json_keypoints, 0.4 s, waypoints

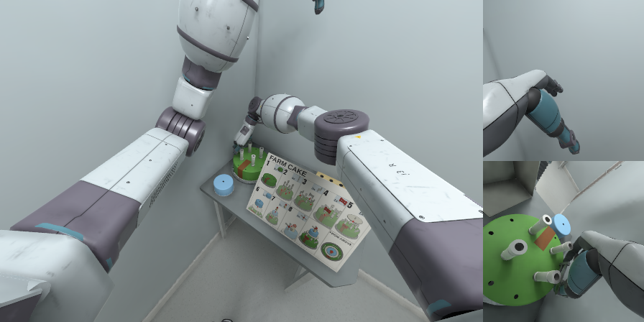R 809 110 89, 28 23 -93, -85 51 -13, 34, tips 22 21 153, 21 95 155, 8 56 79. L 733 -120 719, 38 -55 -74, -79 22 -57, 119, tips 22 14 152, 30 -130 154, 6 -130 154. Base. Camera 122 10 689, 70 9 -71, 13 -99 0
{"right": {"points": [775.7, 82.3, 200.9, 832.2, 96.0, 92.5, 786.6, 123.2, 85.4], "thumb": [21.7, 21.5, 153.5], "index": [21.2, 95.2, 154.9], "middle": [8.4, 55.7, 78.7]}, "left": {"points": [687.3, -53.3, 808.1, 677.5, -104.1, 679.4, 787.6, -135.2, 758.5], "thumb": [21.5, 13.6, 151.9], "index": [29.9, -129.6, 153.6], "middle": [5.8, -130.1, 154.5]}, "base": [0.0, 0.0, 0.000]}

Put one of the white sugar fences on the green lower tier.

{"right": {"points": [775.8, 82.7, 200.2, 833.5, 96.1, 92.1, 785.5, 124.1, 84.5], "thumb": [21.7, 19.8, 153.5], "index": [21.2, 97.5, 154.8], "middle": [8.5, 54.9, 79.1]}, "left": {"points": [686.3, -52.8, 809.2, 676.7, -103.6, 680.5, 786.7, -134.7, 759.6], "thumb": [21.3, 13.5, 151.9]}, "base": [0.1, -0.1, 0.000]}
